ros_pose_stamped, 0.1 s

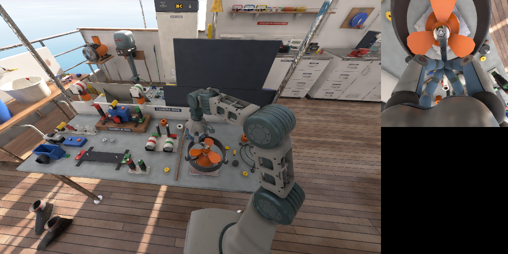R 480 222 180, 0 0 -100, -17 99 0, 10, tips 0 -15 154, 14 0 154, 0 14 155, -13 0 154. Base. Head 9 45. Camera 20 177 736, 70 11 -71, 16 -99 0
pose: {position: {x: 0.4804, y: 0.2216, z: 0.1795}, orientation: {x: 0.086, y: -0.996, z: -0.001, w: 0.001}}
gripper: {position: 0.0102}
thumb: {thumb_x: 0.0000, thumb_y: -0.0148, thumb_z: 0.1544}
index: {index_x: 0.0136, index_y: 0.0000, index_z: 0.1539}
middle: {middle_x: 0.0000, middle_y: 0.0144, middle_z: 0.1545}
ring: {ring_x: -0.0133, ring_y: 0.0000, ring_z: 0.1540}
base: {forward: 0.0000, left: 0.0000, turn_left: 0.000}
head: {pan: 0.162, tilt: 0.785}

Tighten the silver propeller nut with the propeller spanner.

pose: {position: {x: 0.4886, y: 0.2149, z: 0.1804}, orientation: {x: 0.020, y: -1.000, z: -0.001, w: 0.001}}
gripper: {position: 0.0000}
thumb: {thumb_x: 0.0000, thumb_y: -0.0024, thumb_z: 0.1474}
index: {index_x: -0.0069, index_y: 0.0000, index_z: 0.1407}
middle: {middle_x: 0.0000, middle_y: -0.0077, middle_z: 0.1411}
ring: {ring_x: 0.0072, ring_y: 0.0000, ring_z: 0.1408}
